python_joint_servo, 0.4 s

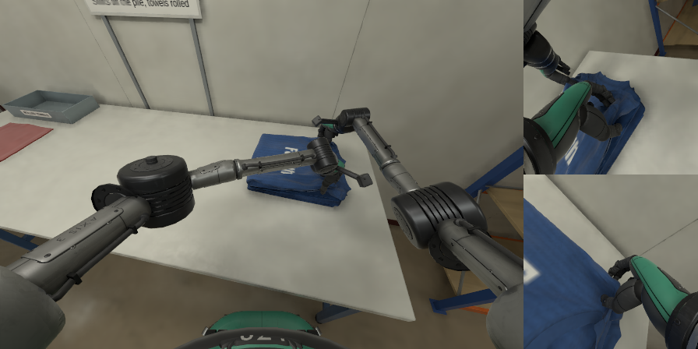R joints 58 16 -26 45 27 -52 5, 725 -253 869, 7 0 -100, 100 3 7, 32, tips 15 24 124, 24 72 125, 6 71 125, -10 41 62, -21 40 56. L joints 73 -5 -88 66 46 -53 39, 500 -217 869, 1 -1 -100, -75 66 -1, 44, tips 15 -17 124, 24 -76 125, 6 -77 125, -10 -40 66, -21 -39 60. Torso joints 289. Base. Head 0 43. Camera 117 0 1343, 67 0 -74, 0 -100 0
right.servo_j([1.020, 0.281, -0.459, 0.778, 0.471, -0.909, 0.091])
right.gripper.move(0.032)
right.move_thumb(0.015, 0.024, 0.124)
right.move_index(0.024, 0.072, 0.125)
right.move_middle(0.006, 0.071, 0.125)
right.move_ring(-0.010, 0.041, 0.062)
right.move_little(-0.021, 0.040, 0.056)
left.servo_j([1.275, -0.092, -1.543, 1.145, 0.811, -0.925, 0.678])
left.gripper.move(0.044)
left.move_thumb(0.015, -0.017, 0.124)
left.move_index(0.024, -0.076, 0.125)
left.move_middle(0.006, -0.077, 0.125)
left.move_ring(-0.010, -0.040, 0.066)
left.move_little(-0.021, -0.039, 0.060)
torso.move(0.289)
base.move(0.000, 0.000, 0.000)
head.move(0.001, 0.752)

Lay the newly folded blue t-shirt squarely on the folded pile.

right.servo_j([1.027, 0.291, -0.455, 0.814, 0.470, -0.948, 0.100])
right.gripper.move(0.033)
right.move_thumb(0.015, 0.023, 0.125)
right.move_index(0.024, 0.071, 0.125)
right.move_middle(0.006, 0.071, 0.126)
right.move_ring(-0.010, 0.041, 0.064)
right.move_little(-0.021, 0.040, 0.057)
left.servo_j([1.295, -0.083, -1.525, 1.172, 0.824, -0.954, 0.677])
left.gripper.move(0.043)
left.move_thumb(0.015, -0.018, 0.124)
left.move_middle(0.007, -0.077, 0.125)
left.move_ring(-0.010, -0.040, 0.065)
head.move(-0.001, 0.751)
